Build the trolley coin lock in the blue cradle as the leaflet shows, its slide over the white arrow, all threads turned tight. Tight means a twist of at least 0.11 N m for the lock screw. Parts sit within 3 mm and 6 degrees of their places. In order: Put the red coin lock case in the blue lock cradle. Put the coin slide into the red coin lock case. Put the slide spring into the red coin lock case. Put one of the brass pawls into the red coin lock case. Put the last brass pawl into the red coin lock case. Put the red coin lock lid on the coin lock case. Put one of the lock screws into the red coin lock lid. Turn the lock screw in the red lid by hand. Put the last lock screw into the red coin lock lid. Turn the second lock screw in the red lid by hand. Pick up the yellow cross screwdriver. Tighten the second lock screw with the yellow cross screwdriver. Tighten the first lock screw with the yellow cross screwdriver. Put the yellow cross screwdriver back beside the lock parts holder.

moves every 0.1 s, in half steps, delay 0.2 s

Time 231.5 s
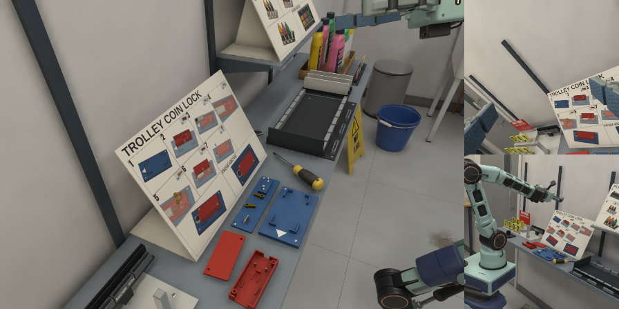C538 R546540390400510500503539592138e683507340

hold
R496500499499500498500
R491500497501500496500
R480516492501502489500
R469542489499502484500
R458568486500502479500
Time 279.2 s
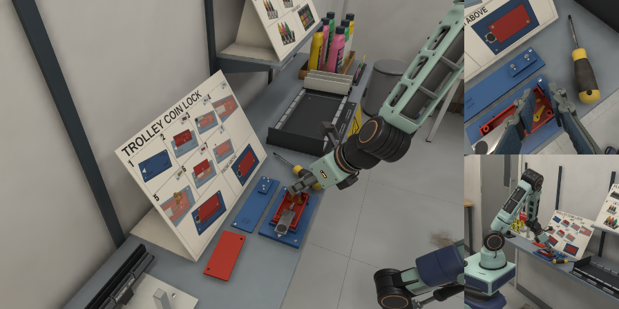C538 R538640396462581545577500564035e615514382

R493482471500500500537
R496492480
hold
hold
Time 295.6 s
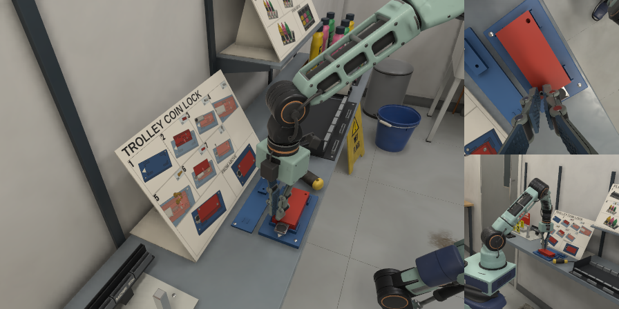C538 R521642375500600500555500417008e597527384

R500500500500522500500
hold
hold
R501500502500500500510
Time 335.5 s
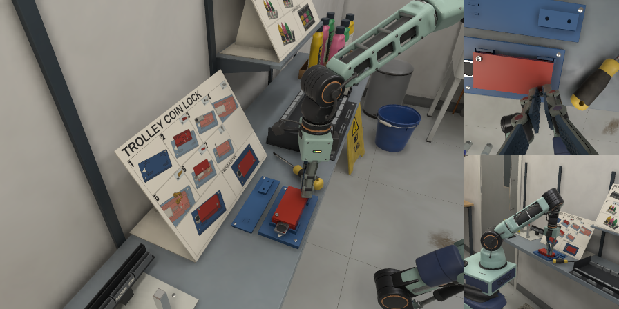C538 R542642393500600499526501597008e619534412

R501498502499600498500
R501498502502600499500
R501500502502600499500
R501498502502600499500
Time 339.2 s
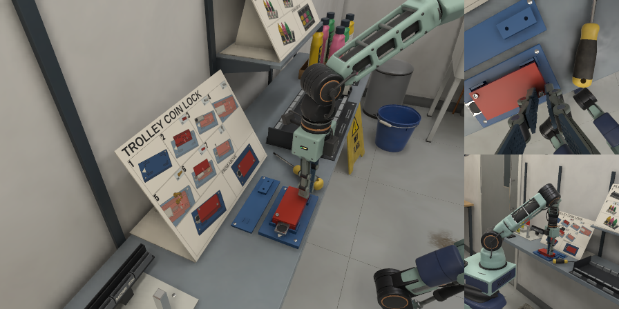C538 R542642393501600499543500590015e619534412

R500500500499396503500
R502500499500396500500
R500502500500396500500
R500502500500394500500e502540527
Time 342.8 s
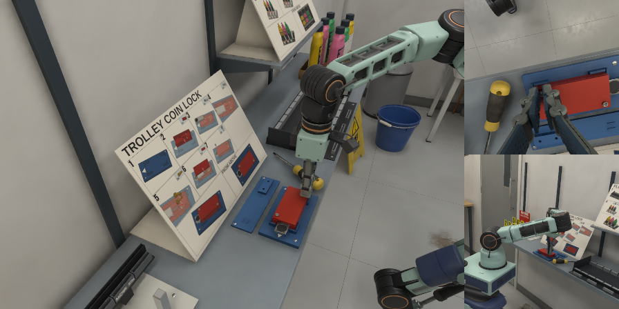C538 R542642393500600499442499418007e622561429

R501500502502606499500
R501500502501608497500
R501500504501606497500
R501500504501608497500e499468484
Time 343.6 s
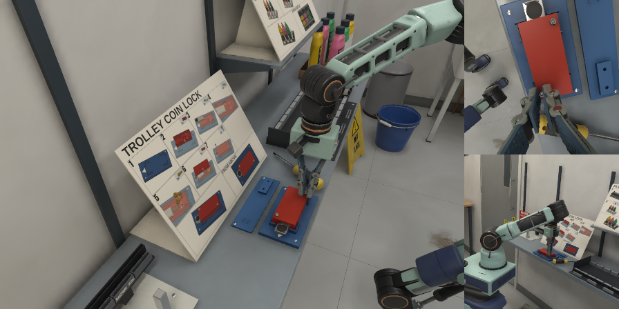C538 R541642393500600499421501561007e621546422

R503500503501608497500
R503500503501604497500
R503500503501606497500
R503500503502606499500
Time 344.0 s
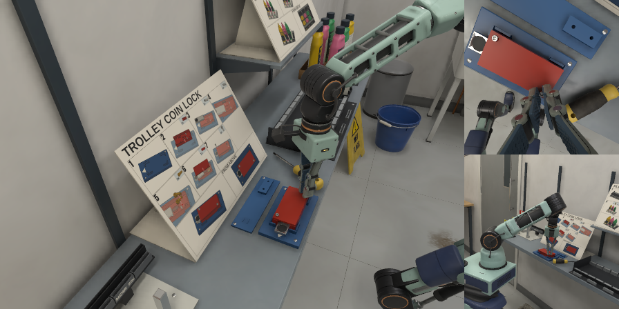C538 R541642393500600499490501599007e620539417

R503500501501606497500e494468468
R503500501501604497500
R503500501501606497500
R503500501501606497500
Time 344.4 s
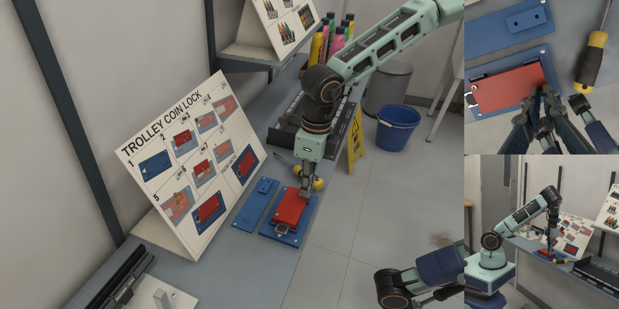C538 R542642393500600499564501577007e618532410

R503500501501604497500
R503500501501606497500e491476465
R503500501502604499500
R503500501502606499500
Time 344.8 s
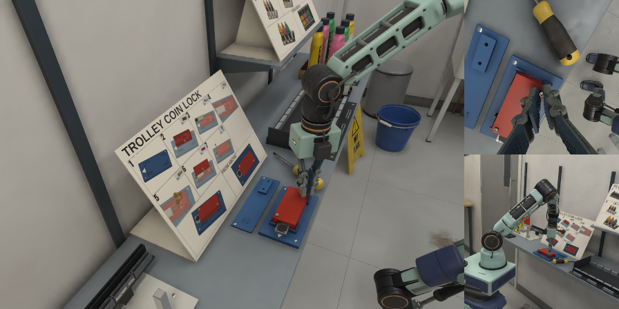C538 R542642393501600499600500506007e616526402

R501500502499608498500
R501500502499604498500
R501500502501604497500
R501500502501606497500e488486470
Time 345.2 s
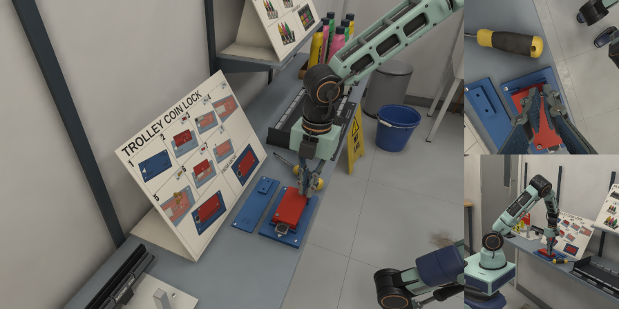C538 R542642393500600498573499432007e614521394

R501500502500596500500
R501500502500560500500
R501500502502520499500
hold
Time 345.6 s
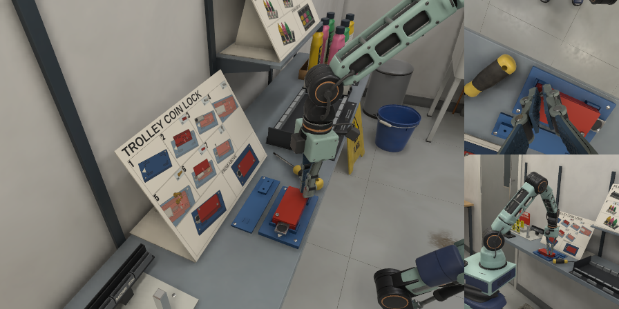C538 R542642392500600499516499401007e612519388

hold
R499500503500498500510
R499500503500498500507
hold
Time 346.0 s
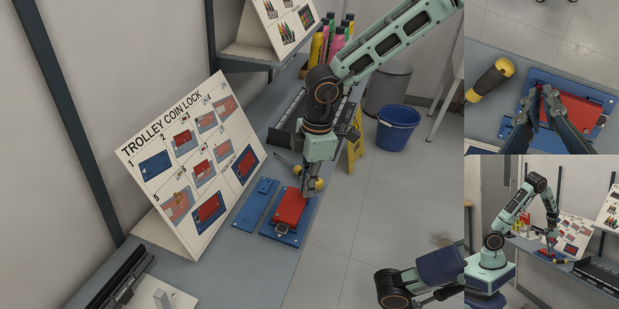C538 R542642392500600499514499401008e612519388

R500500500
R500500500500492500500
R500500500500456500500
R500500500500416500500
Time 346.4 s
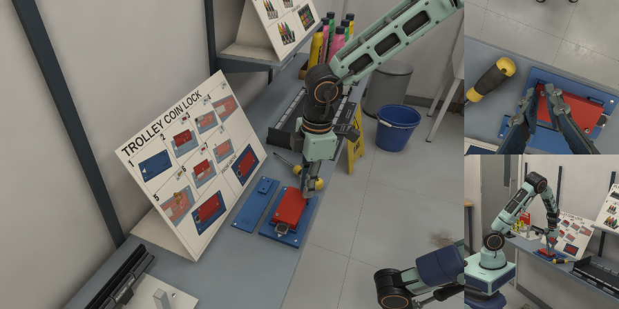C538 R542642393500600499517499401015e612519388

R502498499500398500500
R500498500500394500500
R500500500500396500500e512520538
R499500498500394500500
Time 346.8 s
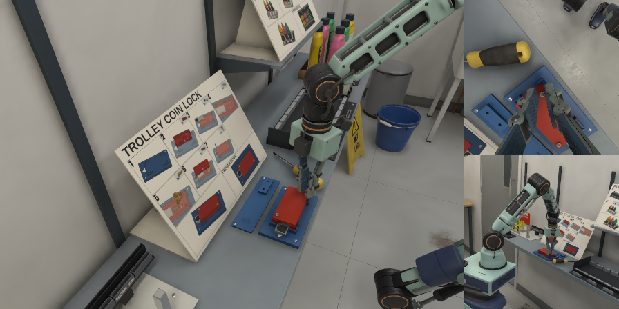C538 R542642393501600499577499436015e614521394

R500500500501392502500
R500500500501394502500
R502502499500396500500
R499502498500394500500e509532541
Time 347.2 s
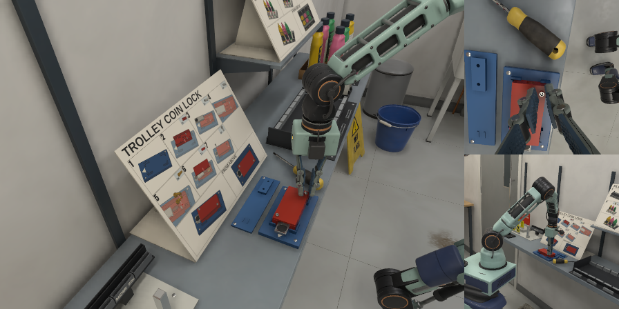C538 R542642393501600499599500512015e617526402

R498500501500394500500
R501500502500394500500
R500500500500394500500
R499502498498394501500
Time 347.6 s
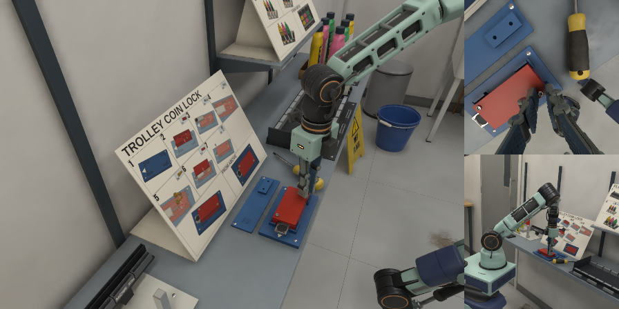C538 R542642393501600499560500580015e619532410

R500502500498394501500
R500500500500396500500e507538534
R499500498501394502500
R500502500501396502500
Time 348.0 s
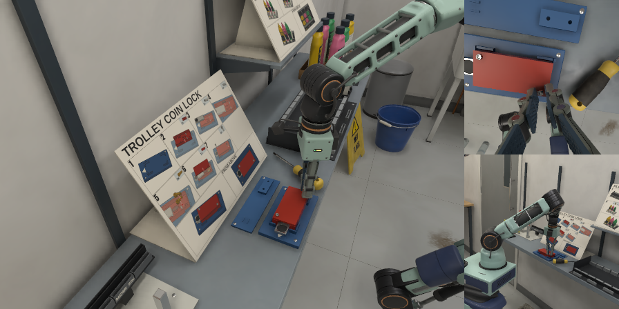C538 R542642393501600499483501599015e620540417

R500502500500394500500
R500500500500394500500
R500500500500394500500e504540524
R500500500500396500500
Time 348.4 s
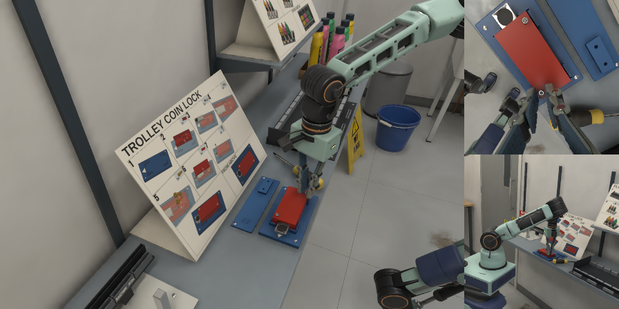C538 R542642393500600499417501556015e621547422

R500502500498396501500
R500500500500394500500
R500500500500396500500
R499502498500396500500e499536515
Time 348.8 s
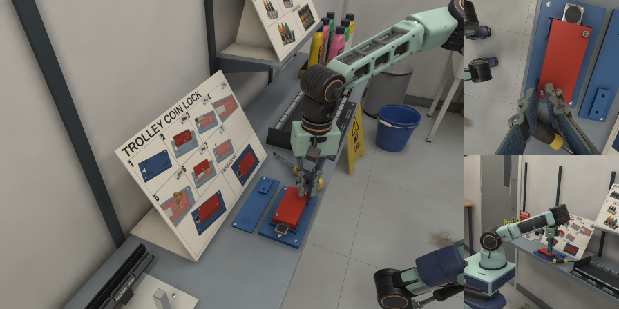C538 R542642393500600499402500479015e622554427

R500502500500396500500
R500500500500396500500
R500500500500394500500
R500502500500392500500e499532511
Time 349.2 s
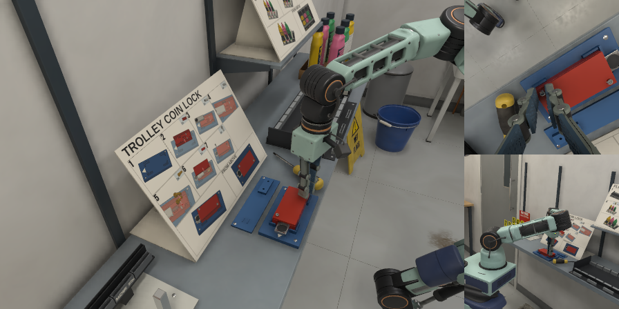C538 R542642393501600499446500416015e621561429

R500502500500394500500
R500502500498404501500
R499502498500442500500
R500502500500480500500
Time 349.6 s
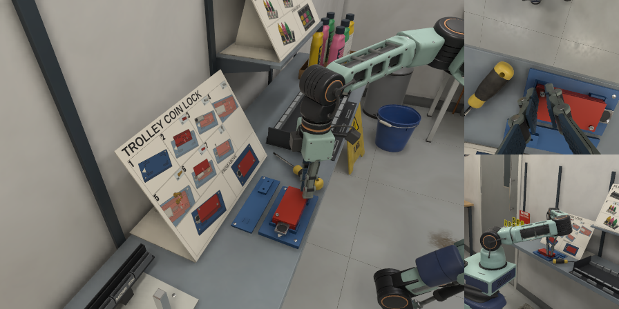C538 R542642393501600499523499403015e621567431

hold
hold
R497500499
R497500499500500500486
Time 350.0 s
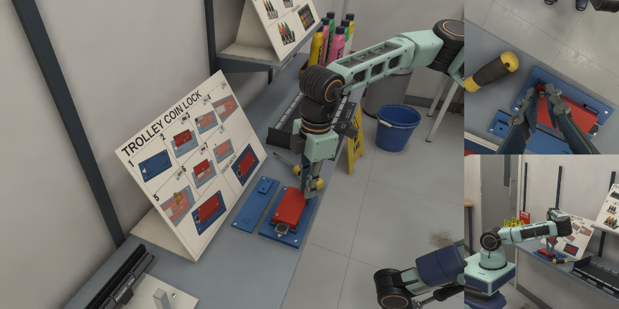C538 R542642393501600499531499405015e621567431

hold
hold
R500500500
hold
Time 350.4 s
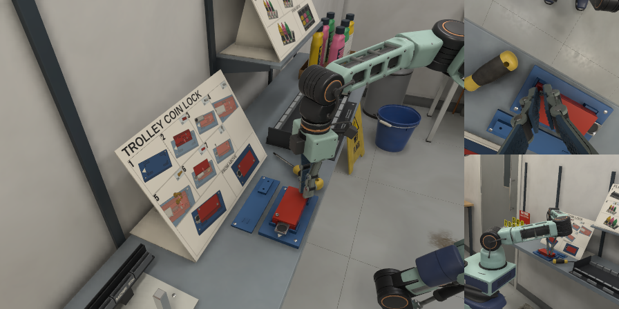C538 R541642393501600499531499405008e621567431

hold
R500500500500508500500
R500500500500546500500e502494499
R500500500502584499500
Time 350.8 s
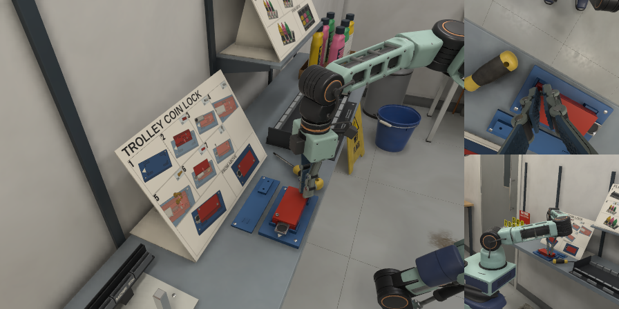C538 R541642393501600499529498404008e621567431

R500500500502602499500e500478494
R500500500500606500500
R500500500500604500500
R500500500499604498500
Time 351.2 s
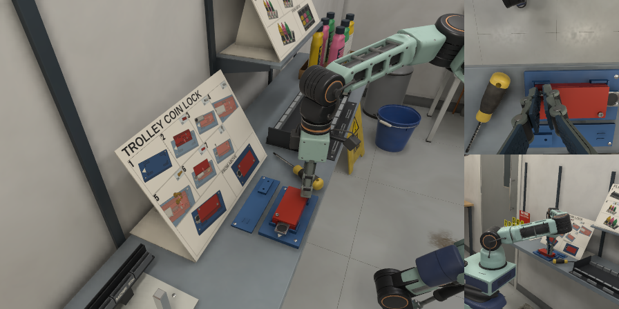C538 R541642393500600499459499409008e621563430

R500500500499606498500e501472489
R500500500500608500500
R500500500502606499500e500472487
R500500500501606497500
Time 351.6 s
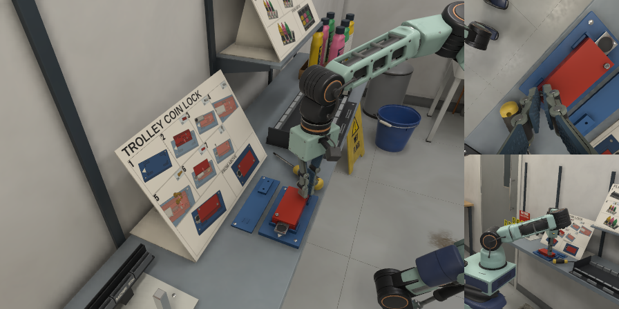C538 R542642393500600499406500466008e621556427

R500500500499606498500
R500500500500606500500
R500500500500606500500e498468482
R500500500502608499500
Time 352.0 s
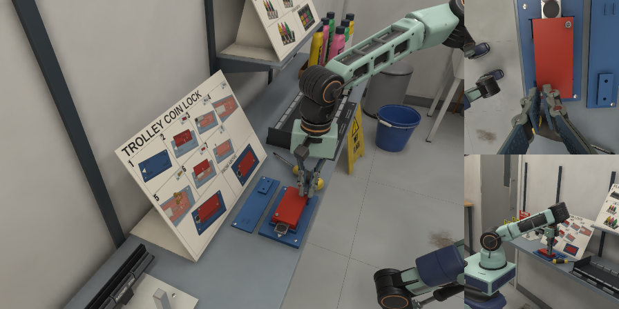C538 R542642393501600499410501544008e621549423

R500500500502604499500
R500500500500606500500e495468477
R500500500500606500500
R500500500499606498500
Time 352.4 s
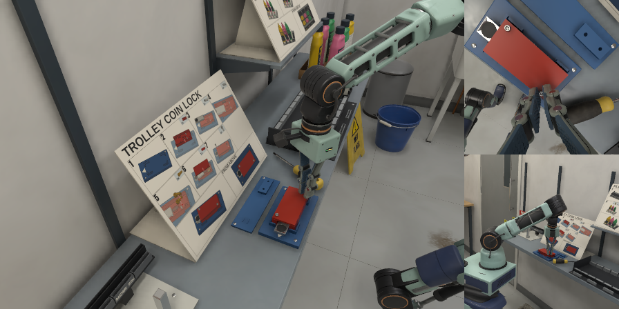C538 R542642392500600499470501595008e620542419

R500500500499606498500
R500500500502608499500
R500500500502606499500e492470469
R500500500499606498500
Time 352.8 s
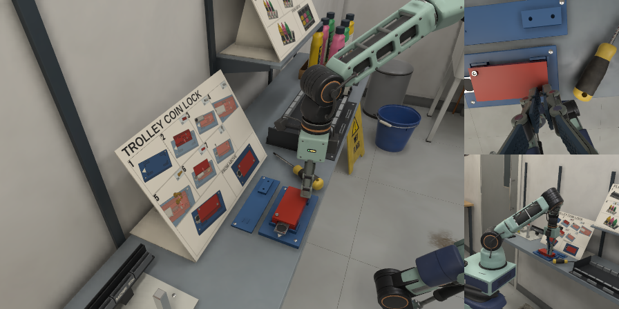C538 R542642392500600499548501588008e619534412

R500500500499606498500
R500500500502604499500
R500500500502606499500
R500500500499604498500
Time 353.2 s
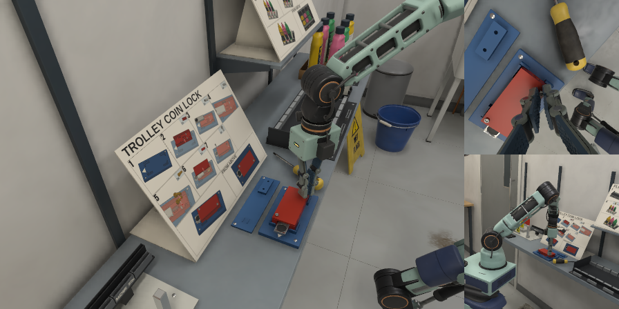C538 R542642392500600499597500526008e617527404

R500500500499606498500e490482468
R500498500501606497500
R500498500501606497500
R500500500500606500500
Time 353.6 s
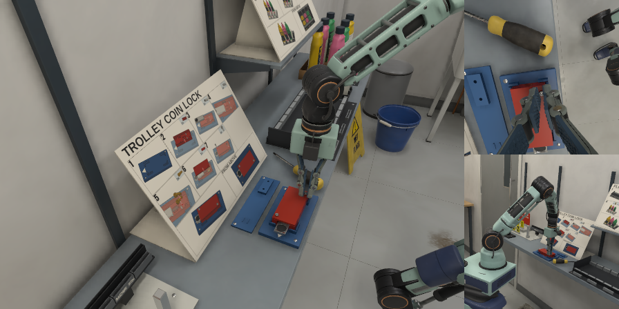C538 R542642392501600499586499448008e614523396

R500500500500606500500
R500498500500600500500
R500498500500562500500
R500498500500522500500
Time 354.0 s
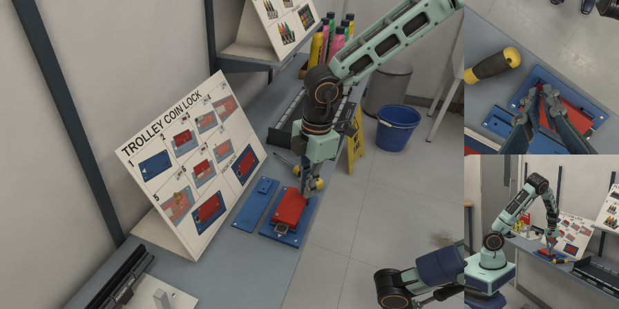C538 R542642392500600499524499403008e612519388

R500500500
hold
R500500500500498500510
R500500500500498500507
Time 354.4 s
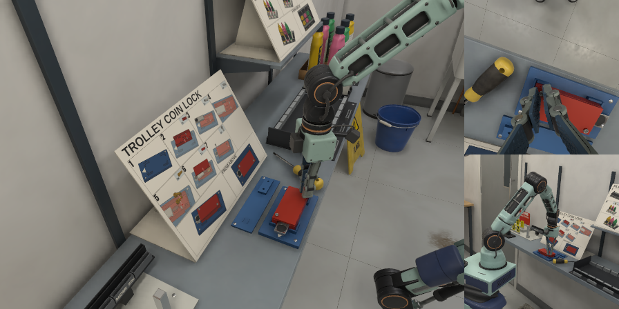C538 R542642392500600499514499401008e612519388

hold
hold
R500500500500494500500
R502500499500456500500e506506519
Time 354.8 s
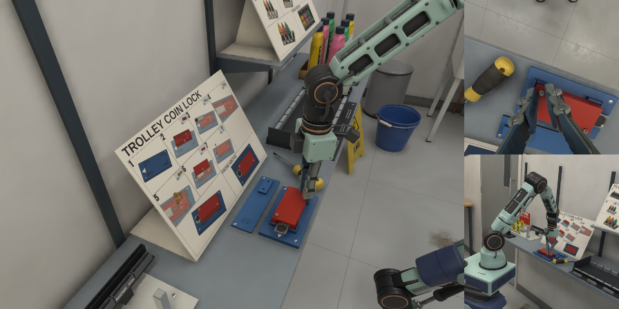C538 R542642392500600499515499401015e612519388

R502498499500416500500
R501498502500396500500
R498498501500396500500
R500500500500394500500e510520539
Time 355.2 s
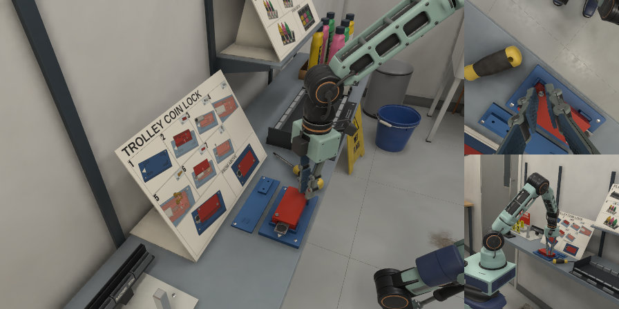C538 R542642392500600499563499422015e613521393

R500502500501394502500
R500502500501396502500
R499500498500392500500
R500500500500396500500e510528539
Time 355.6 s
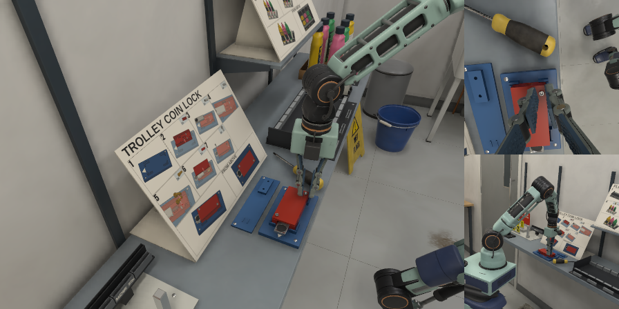C538 R542642392500600499600500492015e616525401

R500502500500394500500
R500502500500394500500
R500500500500396500500
R500500500500394500500e512534536
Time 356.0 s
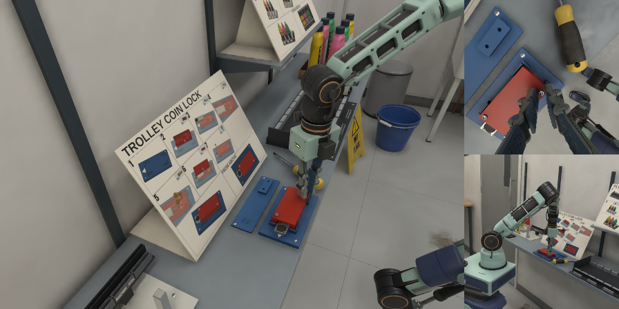C538 R542642392501600499575500566015e618531409

R500500500499394503500
R500502500498394501500
R500500500500396500500
R500500500500396500500
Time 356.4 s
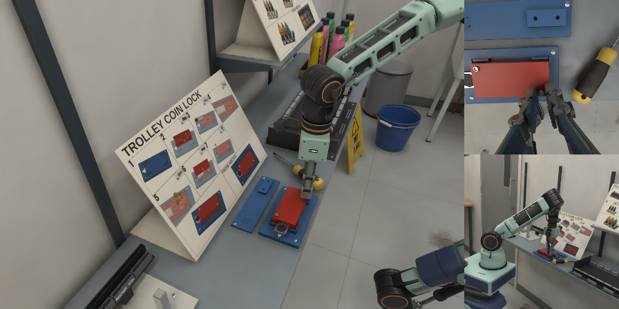C538 R542642392501600499503501600015e620539416

R502502499500394500500e505538530
R500502500501394502500
R498502501501394502500
R499500498500394500500
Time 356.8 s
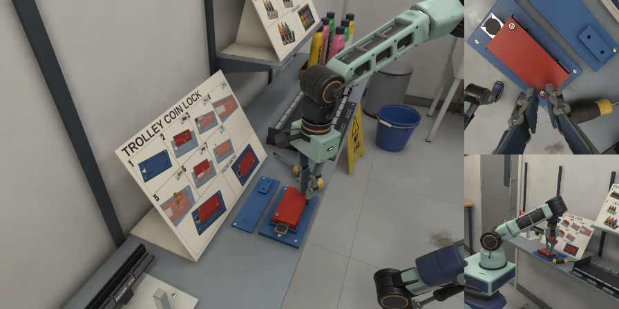C538 R542642392500600499431501572015e621546422

R499500498500396500500e500538521
R500500500498394501500
R501500502498392501500
R498500501500396500500
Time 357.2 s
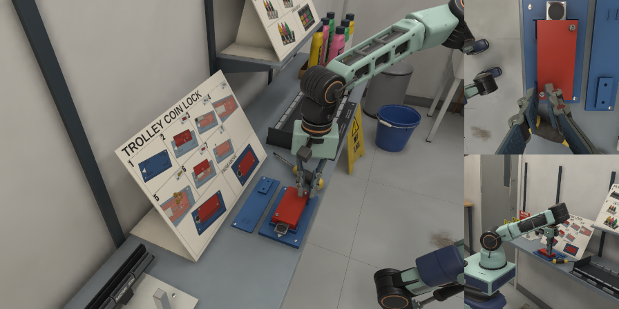C538 R542642392500600499400500499015e621554426

R499502498500396500500e497532511
R499502498500394500500
R500500500501394502500
R500502500501394502500e499530511
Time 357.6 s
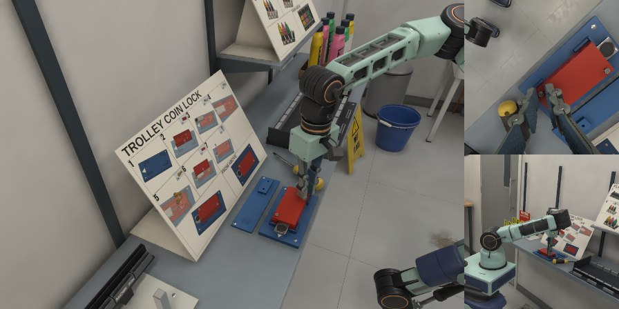C538 R541642392501600499431500428015e621560429

R500502500500396500500
R500502500500394500500
R499502498500400500500e496528508
R500502500500440500500
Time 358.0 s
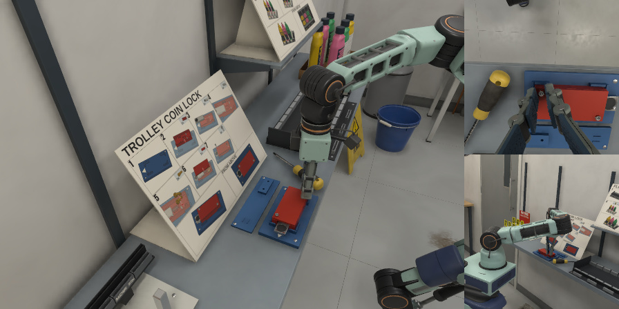C538 R541642392501600499504499400015e621566431

R500502500500480500500
hold
hold
hold
